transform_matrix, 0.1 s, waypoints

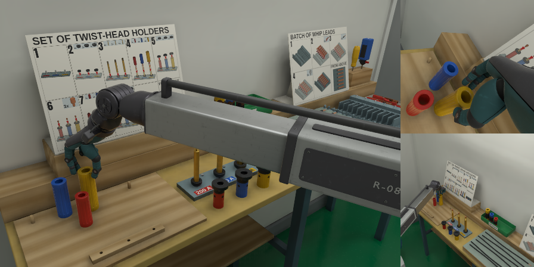R 857 281 125, 0 0 -100, 93 37 0, 44, tips 15 17 122, 24 76 123, 6 77 123, -8 31 78, -18 32 70. Base. Camera 146 581 572, 64 -64 -43, -71 -71 1
matrix: -0.371 0.929 0.003 0.857 0.929 0.371 -0.002 0.281 -0.003 0.002 -1.000 0.125; gripper: 0.044; thumb: 0.015 0.017 0.122; index: 0.024 0.076 0.123; middle: 0.006 0.077 0.123; ring: -0.008 0.031 0.078; little: -0.018 0.032 0.070
base: 0.000 0.000 0.000

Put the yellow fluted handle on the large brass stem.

matrix: -0.371 0.929 0.004 0.857 0.929 0.371 -0.003 0.280 -0.004 0.003 -1.000 0.122; gripper: 0.033; thumb: 0.015 0.021 0.122; index: 0.024 0.068 0.123; middle: 0.006 0.068 0.123; ring: -0.008 0.031 0.077; little: -0.018 0.032 0.071
base: 0.001 0.000 0.000
